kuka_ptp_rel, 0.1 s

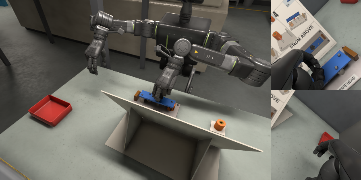R joints 111 64 -77 111 -104 84 -134, 519 -288 993, 0 0 -100, 100 1 0, 62, tips 15 8 124, 24 85 126, 6 85 125, -10 40 66, -21 39 60. L joints 105 29 -80 111 64 -88 71, 507 33 939, -1 -1 -100, -98 18 1, 29, tips 15 -26 124, 25 -69 125, 6 -69 125, -10 -41 57, -22 -41 51. Torso joints 177. Base. Camera 1004 149 1426, -66 -32 -68, -44 90 1

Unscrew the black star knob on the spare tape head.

R: PTP_REL {A1 0.10, A2 -0.03, A3 0.05, A4 0.00, A5 0.05, A6 0.10, A7 0.01}
R: GRIP(62.1)
L: PTP_REL {A1 2.31, A2 -3.32, A3 -2.57, A4 -2.51, A5 1.82, A6 -5.02, A7 10.92}
L: GRIP(13.8)
